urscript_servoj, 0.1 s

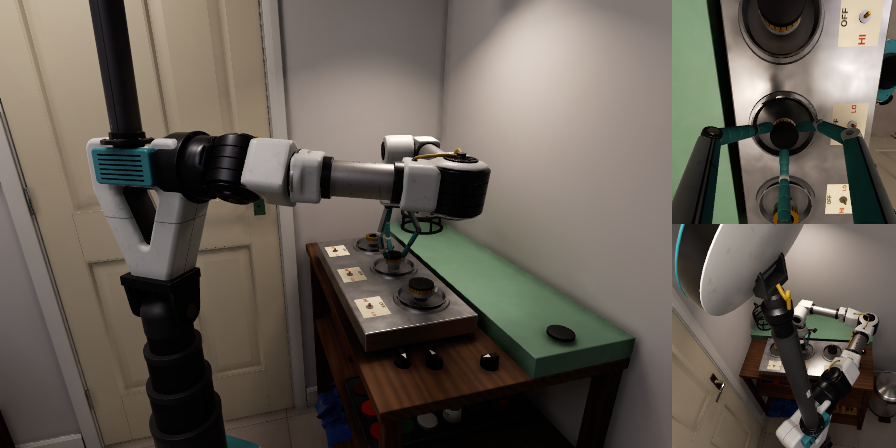R joints 59 81 -54 104 -94 93 110, 436 -421 910, 0 0 -100, -2 100 0, 39, tips 0 -25 199, 22 13 199, -22 14 199. Torso joints 331. Base. Camera -545 -603 1335, 89 32 -32, 33 -94 -3
servoj([1.0286, 1.4169, -0.9470, 1.8236, -1.6490, 1.6256, 1.9245])
rq_move(199)
set_thumb([0.000, -0.025, 0.199])
set_index([0.022, 0.013, 0.199])
set_middle([-0.022, 0.014, 0.199])
set_torso([0.331])
set_base([0.000, 0.000, 0.0000])

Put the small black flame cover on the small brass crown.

servoj([1.0300, 1.4107, -0.9463, 1.8108, -1.6521, 1.6284, 1.9164])
rq_move(220)
set_thumb([0.000, -0.016, 0.197])
set_index([0.007, 0.006, 0.195])
set_middle([-0.006, 0.007, 0.195])
set_base([0.000, 0.000, -0.0001])
